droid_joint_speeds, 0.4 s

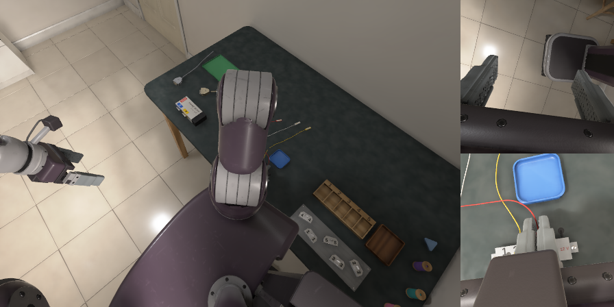R joints 59 39 84 90 29 -70 23, 79 -421 29, -14 -67 -73, -98 20 0, 7. L joints -17 33 -7 111 30 47 83, 422 -7 313, -9 -35 -93, -100 6 7, 94. Torso joints 789. Camera -21 -52 864, 27 -36 -90, -80 -60 0

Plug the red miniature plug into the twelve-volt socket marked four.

[-0.34, 0.05, 0.00, 0.07, 0.20, -0.01, 0.24, 1.00, 0.02, 0.00, 0.00, 0.01, 0.01, 0.00, -0.02, 0.00, 0.002]
